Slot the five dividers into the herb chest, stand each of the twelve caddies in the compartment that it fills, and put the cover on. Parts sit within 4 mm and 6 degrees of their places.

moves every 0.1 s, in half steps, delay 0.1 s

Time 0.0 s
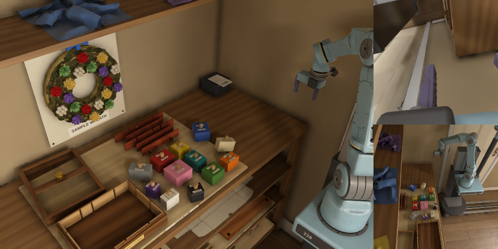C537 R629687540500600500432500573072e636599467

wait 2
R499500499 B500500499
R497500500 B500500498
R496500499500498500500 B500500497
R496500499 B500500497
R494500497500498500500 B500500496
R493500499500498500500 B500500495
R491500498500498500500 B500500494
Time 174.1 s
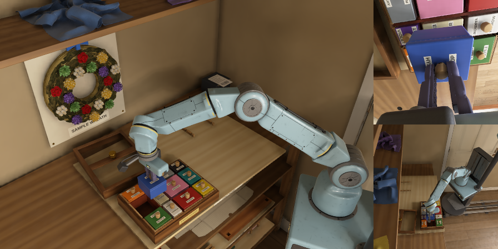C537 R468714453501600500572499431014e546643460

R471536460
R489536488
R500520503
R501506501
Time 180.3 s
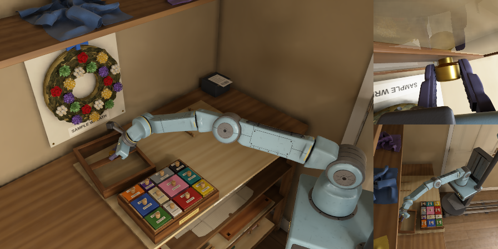C537 R425737514429570500500499400029e539686492

R501452499
R504434496500498500500
R510426492501494499500
R518422486503488494500
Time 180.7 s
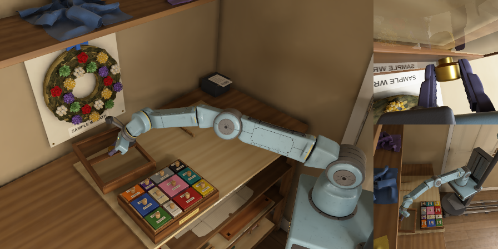C537 R426727513429570499501499400029e540677492

R527428476505480488500
R532442467506474487500
R538458461506470487500
R542468460505468486500
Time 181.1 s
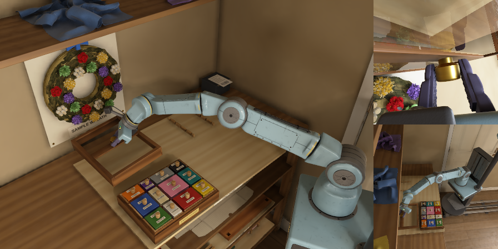C537 R432713508436576491517503402029e544665492

R540482458505466486500
R539492460504466487500
R540496461502466489500
R542498460501464487500
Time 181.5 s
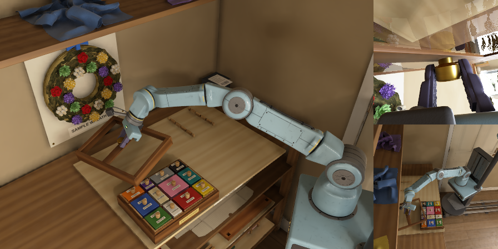C537 R439710500446582480539504408029e546659492

R540500458499464489500e512490511
R540500458500466492500
R543498461498466493500
R543498458495464493500
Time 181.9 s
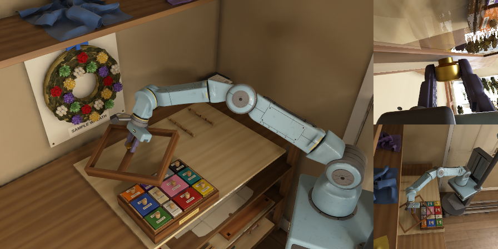C537 R449710491461586467565500424029e550655495

R540500461494464495500
R540500461493464496500
R540498461493464496500
R540498461491464498500
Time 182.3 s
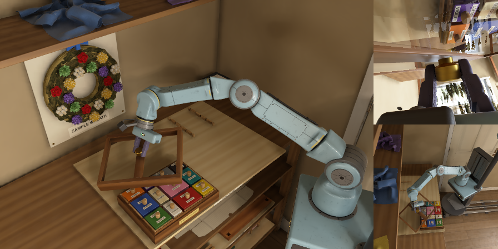C537 R458710482475585454583495444029e551653497

R540498461490466499500
R540498461487466499500
R542498460487466499500
R540500461486468501500
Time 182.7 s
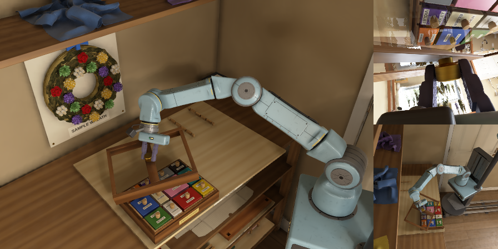C537 R467709473489581443595491469029e553653499

R540504461485468502500
R541510464483468504500e504516522
R539518462483468504500
R538530467483472507500
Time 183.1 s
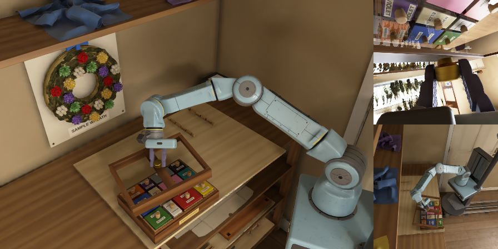C537 R476711465503574433599492495029e554655503

R527538473486480504500
R515538486492490500500
R504528496497496500500
hold
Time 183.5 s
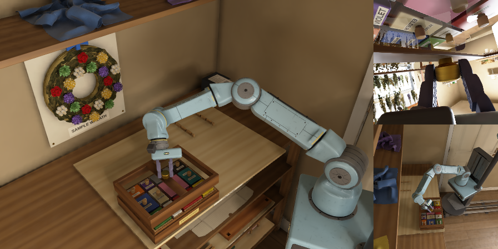C537 R480719460510568427600494508029e553660505

R501502501
hold
hold
R500506500501500499500
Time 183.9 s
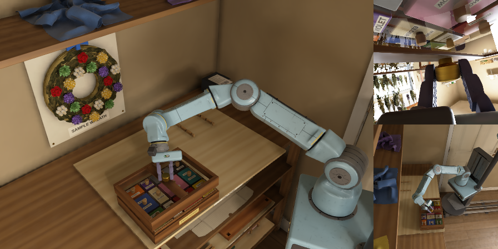C537 R480720460510568428600495508029e553660505

R501512499
R501514499501500499500
R503508500
R508502500
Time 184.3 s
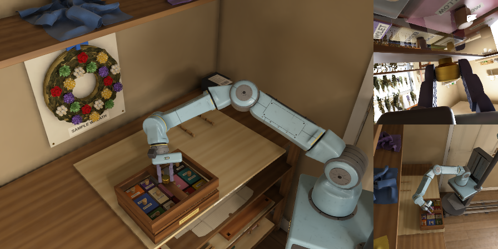C537 R481723460510569428599494508029e552661505

R513500501
R510500501
R504502501
R504504501501500501500
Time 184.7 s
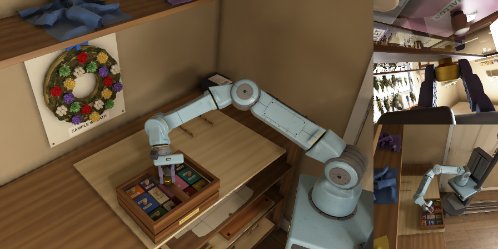C537 R482724459509569428600495508029e554661506

R503510500503500503500
R501510501501500501500
R500510500501500501500
R500506500
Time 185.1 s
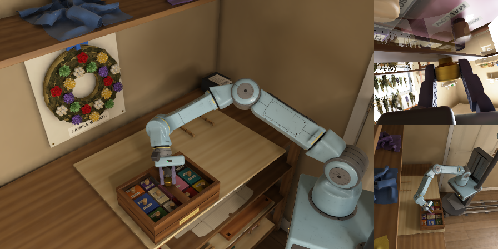C537 R482726459507570429600498509029e554661507

hold
hold
R500498500500500500500
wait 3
R500500500500500500540
R500500500500500500540
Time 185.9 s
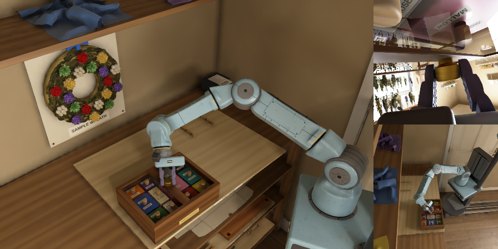C537 R482726459507570429600499509029e554660507

R500500500500500500540
R500500500500500500531
hold
hold
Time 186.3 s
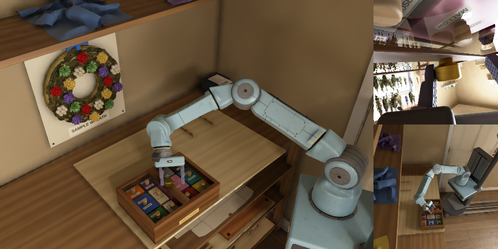C537 R482726459507570429600499509072e554660507

R500496500
R496484499
R494464500
R502442504501502499500
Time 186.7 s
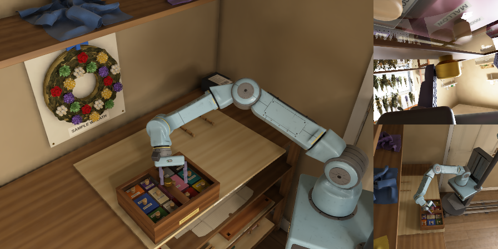C537 R482723459507570429600499509072e554659506

R522434520505506497500
R555458552512510492500
R582488579518514489500e573432536
R594498590520516486500e581432535
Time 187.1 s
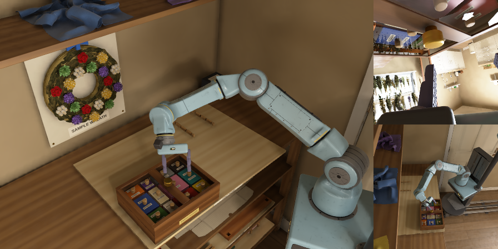C537 R489713467506574434600494503072e565645509

R600500590520518486500e581434524
R598504591522518487500e580436516
R598502591522518487500e578440509
R597502590521520489500
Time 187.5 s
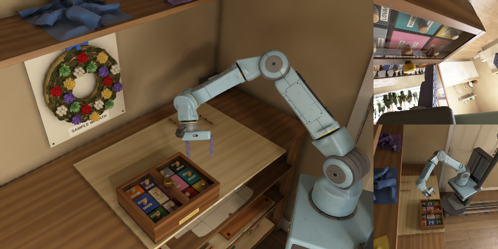C537 R511713487505584445598486487072e583631513

R598502591521520489500
R600502595522520490500
R599502594522520490500e567458491
R600500592522522490500e565464491
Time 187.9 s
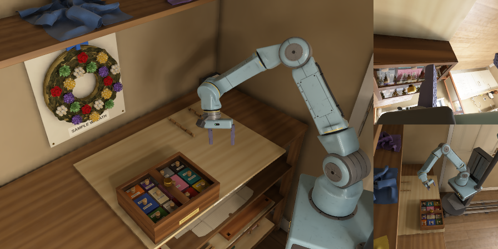C537 R530714504504590456594482472072e595623512

R599500594522522493500
R596500591521522495500
R596502591521522495500
R600502592521522495500
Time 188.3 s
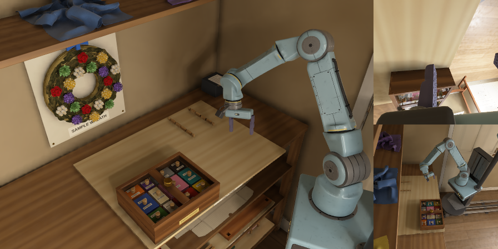C537 R554714526503596472586484452072e611614509

R597502590520522496500e548486495
R594504590521522497500e545490500
R594512590521524497500e539496505
R585528579518520498500
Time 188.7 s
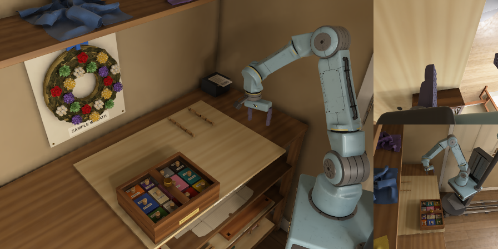C537 R575715546501599487576491436072e620611508

R573548568514518499500
R557566556513514501500
R542580540510510501500
R524584524506506500500
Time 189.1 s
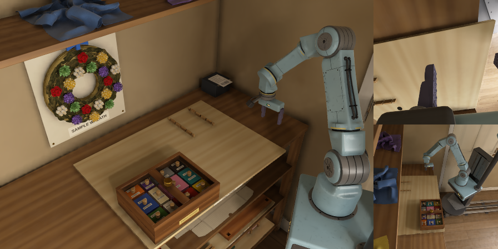C537 R590726560501600497568498427072e623617516

R512578514503504500500
R506560505e491534535
R501536501e494522522
R500516500e498510509
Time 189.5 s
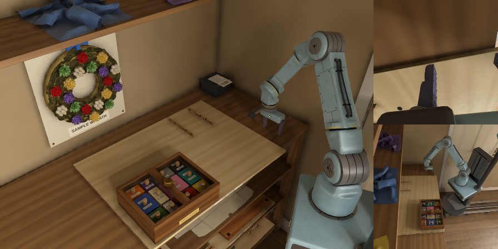C537 R593740562501600499566499425072e621623523

Re499502501
hold
hold
R499508499
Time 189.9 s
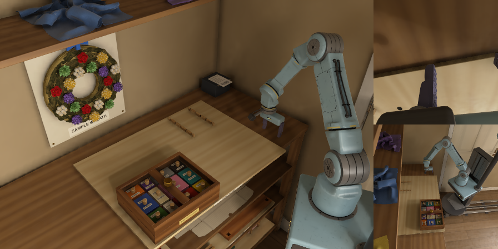C537 R593742562501600499566499425072e621624524

R499516499
R499528499
R497534497
R494532495
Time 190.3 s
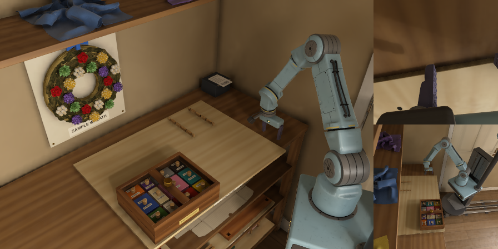C537 R593748562501600499566499425072e619628527

R491526492
R490516491
R484506488
R476500484
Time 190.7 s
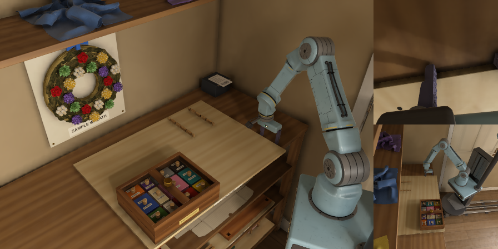C537 R590752560501600499566499425072e615629528

R469500480500500500500
R449500470
R437500465
R437500465499500501500
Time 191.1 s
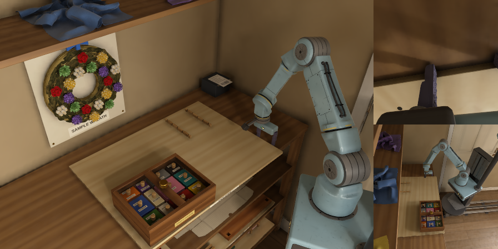C537 R583752556501600500566499425072e609629526

R439500464e465500488
R439500464499498501500
R437500465
R436500464
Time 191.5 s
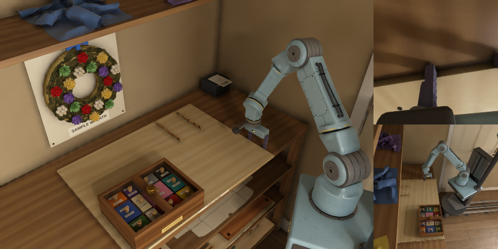C537 R574752551502600500567499426072e603629523

R437500465
R439500464
R439500464
R436500464499498501500
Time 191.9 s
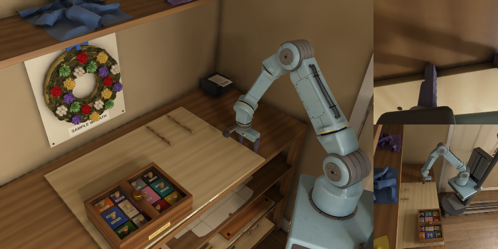C537 R562752544502600500567499426072e593629519

R437500465
R437500465
R439500464
R442500466499498504500
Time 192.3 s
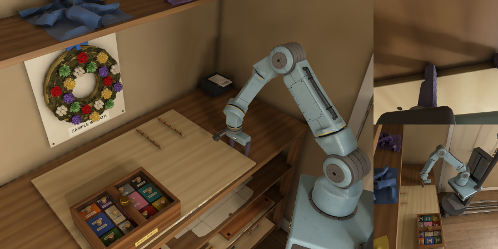C537 R551752538502600500567498426072e586630515

R449500470e478506491
R462500477499498501500e486506495
R471500482
R477500487
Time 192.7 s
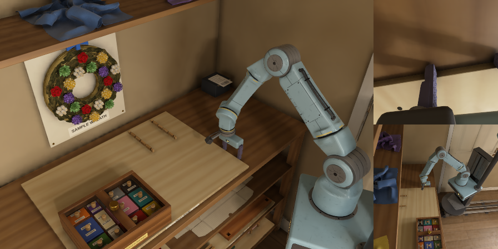C537 R545752535502600500568499426072e583631513

R484500491
hold
hold
R501496501
R512486511
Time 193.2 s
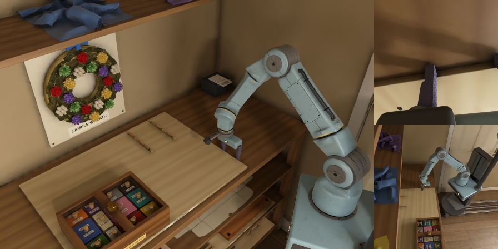C537 R544752534502600500568499427072e582631513

R525454509
R531422501
R531404493
R534396493
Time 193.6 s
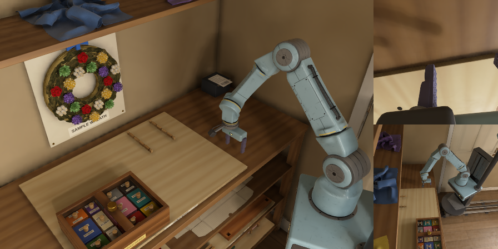C537 R550737535501600500568499427072e592621508

R532400491e564440455
R529408491500500500500e560450457
R522428493
R515452495
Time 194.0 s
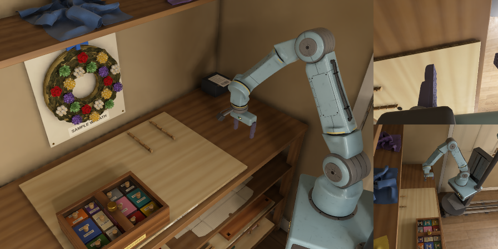C537 R556717533501600500568499427072e605610499

R506480500
R501494501
hold
hold
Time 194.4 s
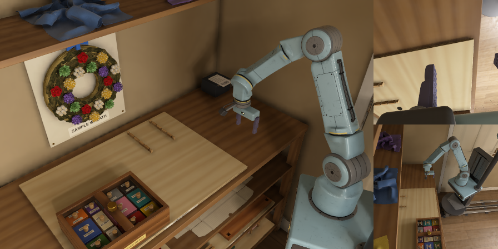C537 R557714533501600500568499427072e606608497

hold
hold
hold
hold
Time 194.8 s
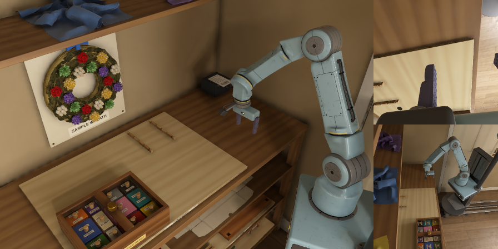C537 R557714533501600500568499427072e606608497

hold
hold
hold
hold
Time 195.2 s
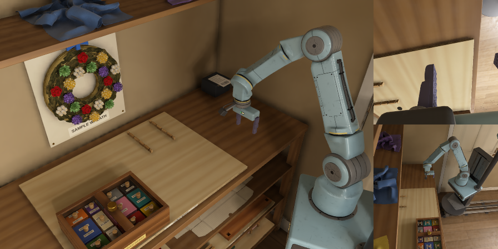C537 R557714533501600500568499427072e606608497

done
